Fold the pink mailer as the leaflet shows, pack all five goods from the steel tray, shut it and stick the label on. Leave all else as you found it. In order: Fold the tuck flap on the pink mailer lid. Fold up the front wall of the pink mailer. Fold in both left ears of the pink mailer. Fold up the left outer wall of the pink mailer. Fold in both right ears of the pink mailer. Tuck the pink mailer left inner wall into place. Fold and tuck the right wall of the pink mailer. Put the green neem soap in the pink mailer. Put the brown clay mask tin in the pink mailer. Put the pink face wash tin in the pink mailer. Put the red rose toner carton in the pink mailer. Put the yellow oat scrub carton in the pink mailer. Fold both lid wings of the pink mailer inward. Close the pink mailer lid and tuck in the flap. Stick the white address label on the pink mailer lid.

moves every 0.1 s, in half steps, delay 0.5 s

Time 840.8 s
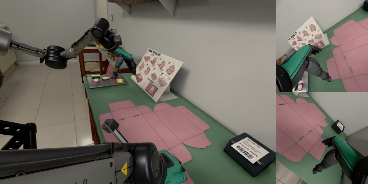C529 R519594298499600500580501560096t515488623i521606624m504606625r487607622l472604602e456492235 L489561398500600501420500440096t515512623i521394624m504394625r487393622l472396602e401553416

hold
R500492500e498498496 L500492500
R500478500e494492488 L498476499e500494480
R498460499501500498500e490484483 L498458499501500498500e500486467
R498450499e489476482 L497450498e498474466
R498448499e490474483 L498448499e498466469
R500454500e494476485 L500456500e498466473
R500462500e495482486 L500464503e494468478
R500464500e497484488 L500468503e495470476
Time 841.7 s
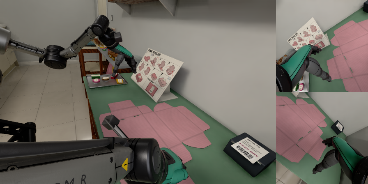C529 R519591298499600500580500560096t515488623i521606624m504606625r487607622l472604602e455491234 L489557398500600501420500440096t515512623i521394624m504394625r487393622l472396602e401552414

R500470500499500502500e500488487 L502472501e495472474
R500484500e503498490 L500486500e495484474
L500498500e496498482
R500502500
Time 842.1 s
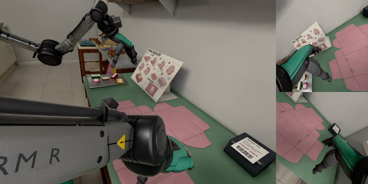C529 R519579298500600501580500560096t515488623i521606624m504606625r487607622l472604602e453484229 L489545398500600501420501440096t515512623i521394624m504394625r487393622l472396602e401544406

hold
L500496503500500500500
hold
R500498500
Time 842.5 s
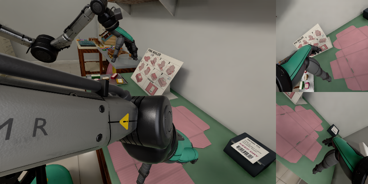C529 R519575298499600500580500560096t515488623i521606624m504606625r487607622l472604602e453483227 L489541398500600501420501440096t515512623i521394624m504394625r487393622l472396602e400540402

R505498504
R510498510500498497500
R518496519500496493500
R526494525500494490500
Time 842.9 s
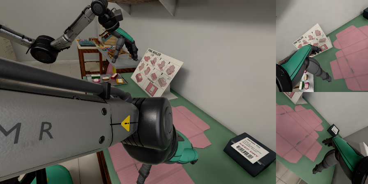C529 R519575298499600500580501560096t515488623i521606624m504606625r487607622l472604602e453483227 L489542398500600501420500440096t515512623i521394624m504394625r487393622l472396602e400540401

R532492531501494488500
R538490536501494488500
R544488541501494486500
R550486543502496484500
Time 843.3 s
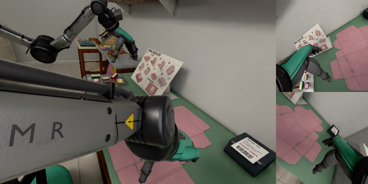C529 R521575300502600500579499561096t515488623i521606624m504606625r487607622l472604602e454486227 L489542398500600501420501440096t515512623i521394624m504394625r487393622l472396602e400540401

R555484547502498484500
R557482548502500484500
R554482548501502486500
R552482547502504487500
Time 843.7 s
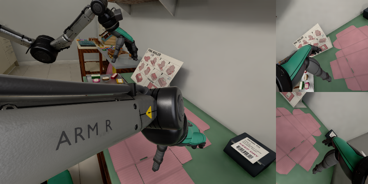C529 R528573307509600501576493565096t515488623i521606624m504606625r487607622l472604602e457494228 L489542398500600501420501440096t515512623i521394624m504394625r487393622l472396602e400540401

R548486546501506488500e518578556
R543492545500508493500e515584569 L498500499
R536500545501510498500e511580578
R529506544500510503500e507572583
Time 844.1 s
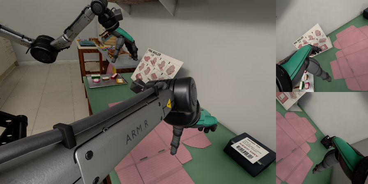C529 R542570318521598503574483565096t515488623i521606624m504606625r487607622l472604602e462518235 L489542398500600501420501440096t515512623i521394624m504394625r487393622l472396602e400540401

R518514546498508506500e504564588
R507522548497506510500e500556590
R497524553498506513500e497546590
R488526556496504515500e493538590 L500498500
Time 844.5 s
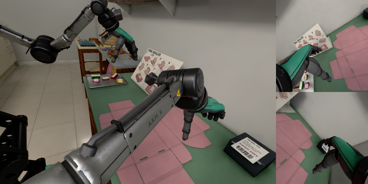C529 R551568327525597503576479562096t515488623i521606624m504606625r487607622l472604602e465531245 L489542398500600501420501440096t515512623i521394624m504394625r487393622l472396602e400540401

R479528554498500516500e489530584
R475528554498498516500e487522578
R470528553495498516500e487516570
R468522549496498515500e487510563
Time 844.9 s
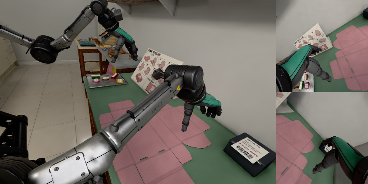C529 R554572339517599500581486557096t515488623i521606624m504606625r487607622l472604602e466547269 L489542398500600501420501440096t515512623i521394624m504394625r487393622l472396602e400540401

R470518543498496513500e487506553
R474514535499496512500e489502542
R479512524498496509500e493502530
R486506515498498506500e496502519
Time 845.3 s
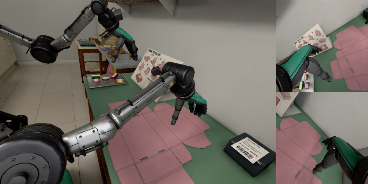C529 R549578349506600498582496558096t515488623i521606624m504606625r487607622l472604602e464552282 L489542398500600501420501440096t515512623i521394624m504394625r487393622l472396602e400540401

R492502507
R498498503500500500500
R500498500
hold
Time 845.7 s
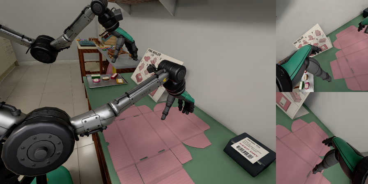C529 R543582358496600496580505560096t515488623i521606624m504606625r487607622l472604602e461553294 L489542398500600501420501440096t515512623i521394624m504394625r487393622l472396602e400540401

hold
B497497494
B491490481
B484482465
B479476454
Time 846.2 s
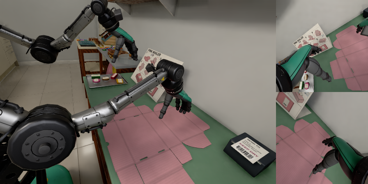C529 R541582359494600496579507560096t515488623i521606624m504606625r487607622l472604602e461554297 L489542398500600501420501440096t515512623i521394624m504394625r487393622l472396602e400540401

B477475452
B480479458
B487486471
hold
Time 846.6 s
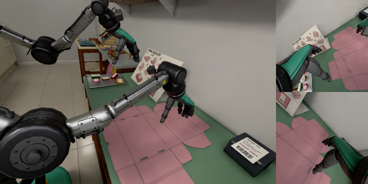C529 R542583350494600495582507557096t515488623i521606624m504606625r487607622l472604602e460554292 L492542391500600500417500444096t515512623i521394624m504394625r487393622l472396602e401540398

hold
hold
hold
hold
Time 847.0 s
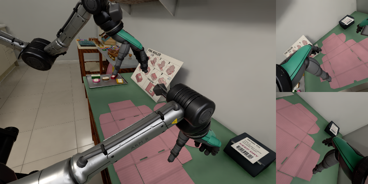C529 R542582309494600498589506545096t515488623i521606624m504606625r487607622l472604602e452554264 L497541356500600502410501456096t515512623i521394624m504394625r487393622l472396602e410540377

hold
hold
hold
hold
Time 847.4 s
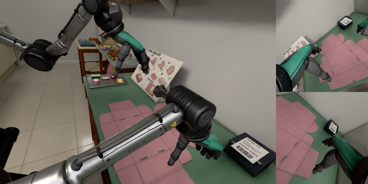C529 R542583311494600497589507545096t515488623i521606624m504606625r487607622l472604602e451554264 L498542359500600501410500456096t515512623i521394624m504394625r487393622l472396602e410540377

hold
L496524529e485502539
L493550562499500502500e471502576
L491562581498500503500e462498587
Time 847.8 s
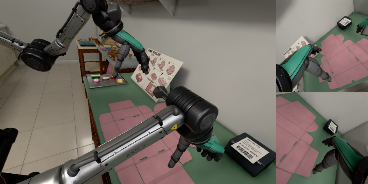C529 R542582310494600497589507545096t515488623i521606624m504606625r487607622l472604602e452554263 L498542357500600501410501456096t515512623i521394624m504394625r487393622l472396602e410540377

R500498503 L491562581498498503500e460498573
L492562577498498503500e460508550
L492562574498500503500
L492560574498500503500
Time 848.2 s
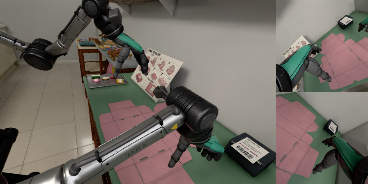C529 R542582310494600497589507545096t515488623i521606624m504606625r487607622l472604602e452554263 L497545362500600501410501456096t515512623i521394624m504394625r487393622l472396602e409540380

L491560576
L492560577499498502500
L492560577499498502500
L493560575498498503500
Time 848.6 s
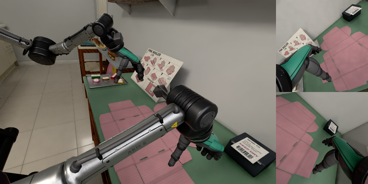C529 R542582310494600497589507545096t515488623i521606624m504606625r487607622l472604602e452554264 L496559379497600500411497455096t515512623i521394624m504394625r487393622l472396602e401541395

L494556571
L495534544
L496512515
hold
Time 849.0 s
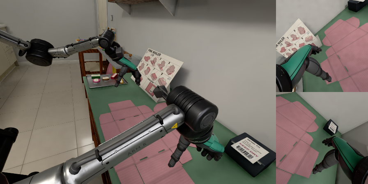C529 R542582310494600497589507545096t515488623i521606624m504606625r487607622l472604602e452554263 L494574398495600498411494455096t515512623i521394624m504394625r487393622l472396602e392545401

hold
hold
L500498500
hold
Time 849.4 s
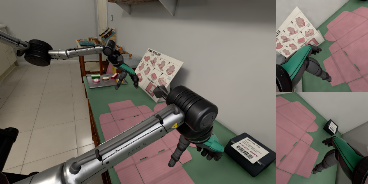C529 R542582310494600497589507545096t515488623i521606624m504606625r487607622l472604602e452554263 L493582407494600497411493455096t515512623i521394624m504394625r487393622l472396602e389546403

L500496500
hold
hold
hold
R510538507 L511538508
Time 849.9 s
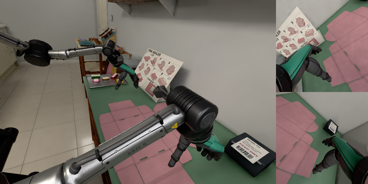C529 R542582310494600497589507545096t515488623i521606624m504606625r487607622l472604602e452554263 L493582407494600497411493455096t515512623i521394624m504394625r487393622l472396602e389546403

R521576516 L522574517
R524592521 L526590519
R523586520 L526584519
R515572514 L516574515
R506558505 L506560509
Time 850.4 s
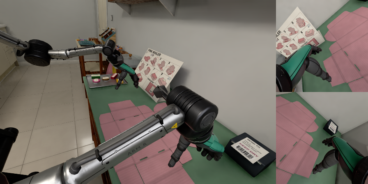C529 R542582310494600497589507545096t515488623i521606624m504606625r487607622l472604602e452554263 L493582407494600497411493455096t515512623i521394624m504394625r487393622l472396602e389546403

R500548500 L498548503
R496540499 L495538496
R496522499 L497522498
L500508500
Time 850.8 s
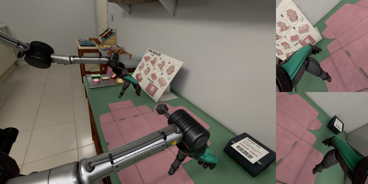C529 R547602314493600497589508545096t515488623i521606624m504606625r487607622l472604602e453551269 L498601412493600497411492455096t515512623i521394624m504394625r487393622l472396602e395547397

hold
hold
hold
hold
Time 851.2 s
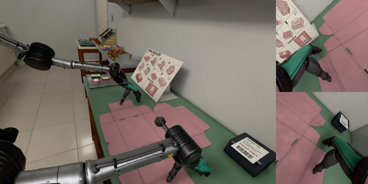C529 R547612315494600497589507545096t515488623i521606624m504606625r487607622l472604602e453551270 L498611412493600497411493455096t515512623i521394624m504394625r487393622l472396602e395548394

R500502500
R500504500 L499502502
R500504500 L499504502
L498504499
R498504499 L500504497
L500504500
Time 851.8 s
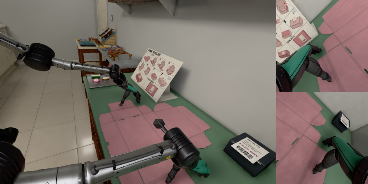C529 R547612315494600497589507545096t515488623i521606624m504606625r487607622l472604602e453551270 L498611412494600497411493455096t515512623i521394624m504394625r487393622l472396602e396548394

R500506500 L500504500
L500506500
R494504501 L497506498
R485506504 L491504496
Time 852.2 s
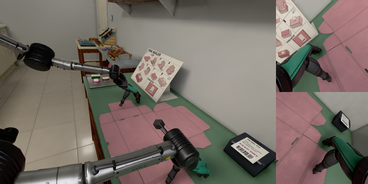C529 R547613315494600497589507545096t515488623i521606624m504606625r487607622l472604602e453551270 L498612412494600497411493455096t515512623i521394624m504394625r487393622l472396602e396548394

R480506503 L485504494
R477506498 L482506491
R476504495m501497501 L479506492m500503501
R475504496m501496501 L477504490
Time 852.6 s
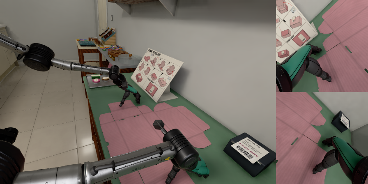C529 R547613315495600497589506545096t515488623i521606624m504606625r487607622l472604602e453551271 L498613412494600497411494455096t515512623i521394624m504394625r487393622l472396602e396548394

R474506498 L477504490m500505501
R474506495m501495502 L477506490m500505501
R472506491 L473506490m500505501
R467506488m500494502 L467506488498502503500m500505501
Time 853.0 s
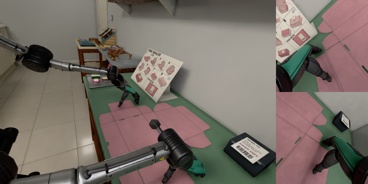C529 R544613315495600497589506545096t515488623i521606624m503609624r487607622l472604602e450555269 L496613411495600498411494455096t515512623i521394624m504391625r487393622l472396602e392550395

R460506483 L462506484
R456508482m500493501 L458506483
R452508487m500493501 L452506487m500505501
R445506493m500493501 L446506495m500505502
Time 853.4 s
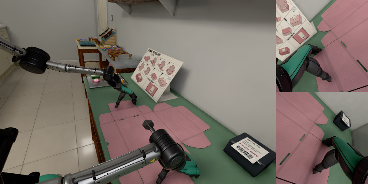C529 R539613314495600497589505545096t515488623i521606624m504609625r487607622l472604602e444560265 L491613408495600498411495455096t515512623i521394624m504392625r487393622l472396602e386554397

R439506504 L441506505
R434506515m500494501 L435506516
R432506521 L432508521499500504500m500505501
R433508522498502503500m501495501 L433508522
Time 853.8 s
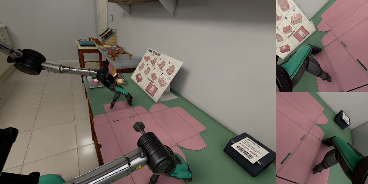C529 R532613311496600498589505545096t515488623i521606624m504608625r487607622l472604602e439564261 L484613406495600498411495456096t515512623i521394624m504393625r487393622l472396602e379556399

R438506523 L439506521
R442506521 L444506518
R452506514m501497500 L453506512m499504501
R461508505 L462506504498500503500m498504500
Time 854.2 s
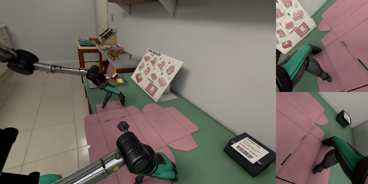C529 R520613311496600498589505545096t515488623i521606624m503606625r487607622l472604602e429569256 L473613406496600498411495456096t515512623i521394624m505393626r487393622l472396602e367558403

R475506496m502498500 L474508501
R491506488m501498501 L487506500
R502506487m501498501
R503506490 Lm499503501
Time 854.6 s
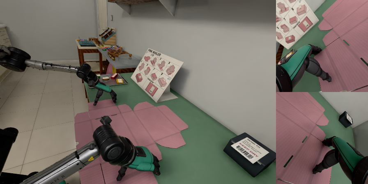C529 R506613316496600497590505543096t515488623i521606624m504604626r487607622l472604602e418573255 L459613411495600498410495456096t515512623i521394624m505394626r487393622l472396602e353557408

hold
Ri499499500m498499501
hold
R508490499502498497500t500505501i499494501m498493500r500494500l500496502 L496502499501502496500
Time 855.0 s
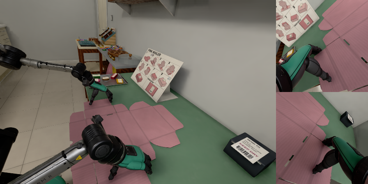C529 R502613315496600498590505544096t515488623i522606624m506605625r487607622l472604602e416573253 L455613411495600498410495456096t515512623i521394624m504394625r487393622l472396602e350556409

R522458501509496484500t500511501i500489501m498488500r500489500l500492504 L494494498506504482500m499502501
R531430506515494474500t500512501i500485501r500488500l500492504 L492484497506506475500
R531422508514494471500t500513500i500487500m500488500r500488500 L489482494505510474500m501498500
R528416513511494476500t500512500i500487500m500488500r500488500l501494503 L484488491496514482500m501497499
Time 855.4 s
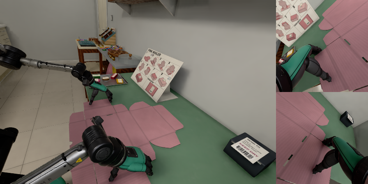C529 R502613314496600498590505544096t515488623i521606624m506605625r487607622l472604602e416573253 L455613411495600498410495456096t515512623i521394624m504394625r487393622l472396602e350556409

R524410521508494486500t500512500i500494500m500488500r500488500l501491503 L478498486488520496500
R521404528504496495500t500506500i500494500m500495500r500495500l500489502 L480506487484520505500
R519402532501496498500t500505500i500496500m500496500r500495500 L483512490485518506500
R516400532500496500500t500503500i500497500m500499500l500495500 L488520493489512504500
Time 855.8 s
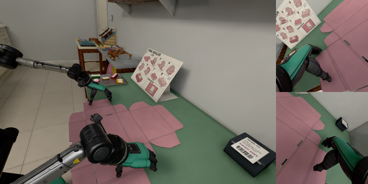C529 R507605315506600504588493547082t515497624i521595625m504595625r488597622l472598606e416573251 L454612411506600501409506459096t515512623i521394624m503396626r487393622l472396602e344555409

R516400532500496500500t500512499i500494500m500496499 L492528497
R517406540499494502500t500501500i500499500m500499500l500499500 L497524498501502498500
R519416554499494502500e578456533 L495520496504500491500
R524424568499496502500e575450537 L492518497508500483500
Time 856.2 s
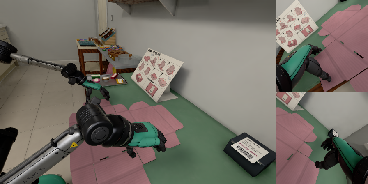C529 R513582320518598511584479549057t515511624i521583625m504582625r488583622l473585609e425571254 L450611408511599492404509472096t515512623i521394624m504394625r487393622l472396602e337549414

R526430575499496502500e570442543 L491516496511500476500t500498501m501499501
R524432581500494503500i500501500e567434543 L489514494514500471500t500497501
R524434581500494503500e565426539 L489514494515500466500
R525442584499494502500e557422541 L489514494516500465500t501496501
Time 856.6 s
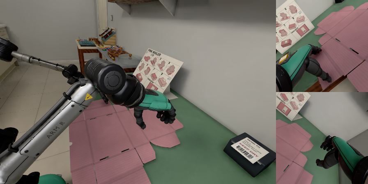C529 R516564327518598511583479552045t515518624i521578625m504579625r488581622l473583609e435566261 L449613407511599489403508475096t515513623i521394624m504394625r487393622l472396602e338549414

R525456589499496502500e548416539 L491514496516500465500t501495502
R528474596500498503500e540414540 L492514497516500465500
R530492600500500503500e523420555 L491514498518500463500t502494502
R530504603500500503500e502430577 L493516500516500465500m500501500
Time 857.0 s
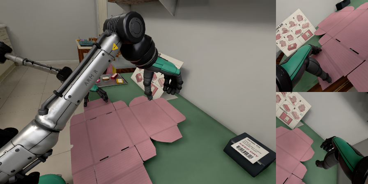C529 R521546345515598510581482556051t515514624i521580625m504580625r488581622l472583609e455549272 L448612407529596498407528477096t515514622i521394624m504393625r487393622l472396602e328553408

R528506609e487426593 L494516501514500471500t502493502
R522508587500500500500e485432574 L499518502510498477500
R512506544 L502518504506498485500t502492503
L505518504503500492500
